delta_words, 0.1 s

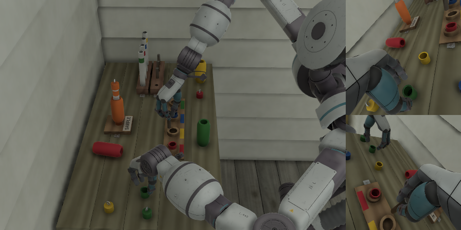R -20 1105 1474, 0 100 0, -83 0 -56, 5, tips 21 44 153, 34 68 155, 8 69 154. L -111 1179 1134, 1 100 1, 62 0 -78, 47, tips 22 -24 153, 34 -92 155, 9 -91 154. Base. Camera 1240, 0 60 80, 100 0 0

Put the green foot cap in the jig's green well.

R right 8 near 44 cw 3 close 5t501511497i498493498m500495498 L away 1 tipaway 0 open 1t500499500i500500500m500500500 B500500500
